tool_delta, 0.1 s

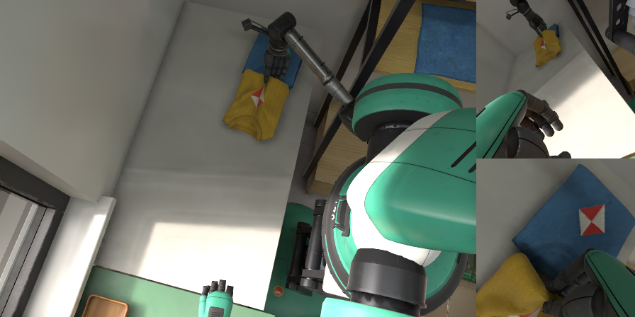R 94 1112 669, -19 78 -59, 24 62 75, 0, tips 16 38 126, 22 53 126, 3 50 127, -13 47 122, -28 49 110. L -33 1051 -17, 2 99 14, -14 14 -98, 28, tips 15 -25 124, 21 -68 125, 4 -69 125, -12 -69 122, -28 -71 109. Base. Camera 1199, 0 94 33, 100 0 0

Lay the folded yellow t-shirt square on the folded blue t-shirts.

R500512490498500500500t502528488i497484493m502491495r500500500l500500500 L500500500t500500500i500499500m500500500r500500500l500500500 B500500500
